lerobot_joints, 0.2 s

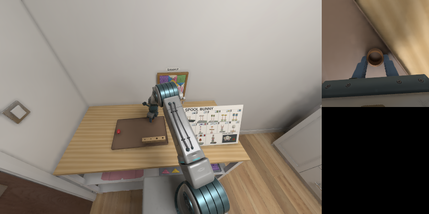R joints -16 59 -2 82 13 34 -54, 648 180 788, 6 11 -99, 86 -51 -1, 37. Torso joints 547. Base. Camera 5 145 1562, 71 -5 -70, -7 -100 0
{"j1.pos": -16.3, "j2.pos": 59.3, "j3.pos": -1.9, "j4.pos": 82.0, "j5.pos": 12.5, "j6.pos": 34.2, "j7.pos": -54.1, "grip.pos": 33, "t1.pos": 546.9, "forward.pos": 0.0, "left.pos": 0.0, "turn_left.pos": 0.0}

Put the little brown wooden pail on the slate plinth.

{"j1.pos": -16.4, "j2.pos": 57.1, "j3.pos": -2.1, "j4.pos": 82.6, "j5.pos": 12.2, "j6.pos": 35.8, "j7.pos": -53.7, "grip.pos": 0, "t1.pos": 546.9, "forward.pos": 0.0, "left.pos": 0.0, "turn_left.pos": 0.0}
